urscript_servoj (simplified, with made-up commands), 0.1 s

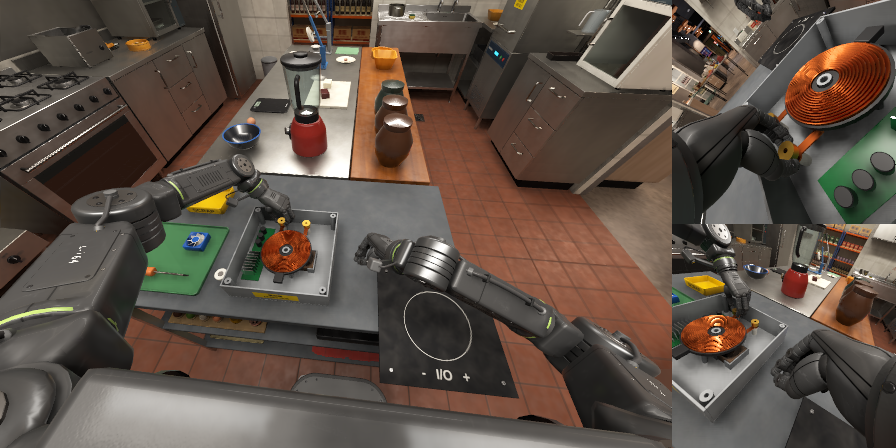R joints 33 40 -56 135 28 -74 74, 399 -23 152, -6 43 -90, 99 16 1, 0, tips 13 36 102, 20 42 105, 4 41 105, -8 35 51, -18 34 46. L joints 73 37 -95 53 128 -68 -95, 566 228 61, 0 0 -100, 13 99 0, 21, tips 13 -22 105, 20 -55 106, 5 -56 105, -8 -34 55, -17 -33 50. Torso joints 820. Base. Head 6 51. Camera 129 8 624, 62 6 -78, 10 -99 0
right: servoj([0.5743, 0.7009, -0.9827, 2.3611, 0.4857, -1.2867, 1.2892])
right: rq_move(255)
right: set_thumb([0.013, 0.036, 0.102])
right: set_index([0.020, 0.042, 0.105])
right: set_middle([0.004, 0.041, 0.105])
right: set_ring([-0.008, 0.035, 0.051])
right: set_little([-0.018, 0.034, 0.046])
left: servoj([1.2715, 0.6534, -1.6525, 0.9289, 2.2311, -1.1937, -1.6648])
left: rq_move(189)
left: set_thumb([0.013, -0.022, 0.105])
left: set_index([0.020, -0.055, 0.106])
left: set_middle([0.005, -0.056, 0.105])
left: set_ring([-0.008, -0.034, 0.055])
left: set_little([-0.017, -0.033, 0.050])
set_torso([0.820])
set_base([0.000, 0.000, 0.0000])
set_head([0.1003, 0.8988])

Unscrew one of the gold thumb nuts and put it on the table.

right: set_thumb([0.014, 0.037, 0.102])
right: set_index([0.020, 0.040, 0.104])
right: set_middle([0.004, 0.040, 0.104])
left: servoj([1.2713, 0.6529, -1.6524, 0.9278, 2.2311, -1.1937, -1.6653])
left: rq_move(239)
left: set_thumb([0.014, -0.033, 0.102])
left: set_index([0.019, -0.051, 0.104])
left: set_middle([0.005, -0.052, 0.104])
left: set_ring([-0.009, -0.034, 0.055])
left: set_little([-0.017, -0.033, 0.049])
set_base([0.000, 0.000, -0.0003])
